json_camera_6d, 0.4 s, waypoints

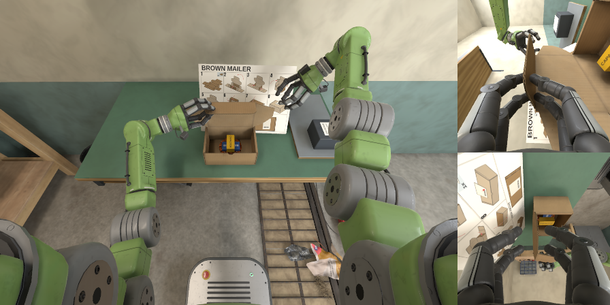R 209 -203 703, -64 48 60, 6 81 -59, 36, tips 18 -26 146, 18 26 146, -18 26 146, -18 -26 146. L -69 -157 666, 90 -36 23, 0 54 84, 2, tips 18 0 144, 18 -18 147, -18 -10 147, -18 8 145. Base. Head 0 54. Camera 682, 0 -58 -81
{"right": {"position": [0.209, -0.203, 0.703], "rotation": [0.765, 0.344, 0.544, 0.056, 0.806, -0.589], "gripper": 0.036, "thumb": [0.018, -0.026, 0.146], "index": [0.018, 0.026, 0.146], "middle": [-0.018, 0.026, 0.146], "ring": [-0.018, -0.026, 0.146]}, "left": {"position": [-0.069, -0.157, 0.666], "rotation": [0.428, 0.762, -0.485, -0.001, 0.538, 0.843], "gripper": 0.002, "thumb": [0.018, 0.000, 0.144], "index": [0.018, -0.018, 0.147], "middle": [-0.018, -0.010, 0.147], "ring": [-0.018, 0.008, 0.145]}, "base": [0.000, 0.000, 0.000], "head": [-0.001, 0.948]}

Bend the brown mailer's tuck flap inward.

{"right": {"position": [0.210, -0.203, 0.703], "rotation": [0.765, 0.344, 0.544, 0.056, 0.806, -0.589], "gripper": 0.036, "thumb": [0.018, -0.026, 0.146], "index": [0.018, 0.026, 0.146], "middle": [-0.018, 0.026, 0.146], "ring": [-0.018, -0.026, 0.146]}, "left": {"position": [-0.075, -0.170, 0.653], "rotation": [0.392, 0.532, -0.750, 0.010, 0.813, 0.582], "gripper": 0.030, "thumb": [0.018, 0.020, 0.146], "index": [0.018, -0.032, 0.146], "middle": [-0.018, -0.023, 0.146], "ring": [-0.018, 0.022, 0.146]}, "base": [0.000, 0.000, 0.000], "head": [-0.002, 0.948]}
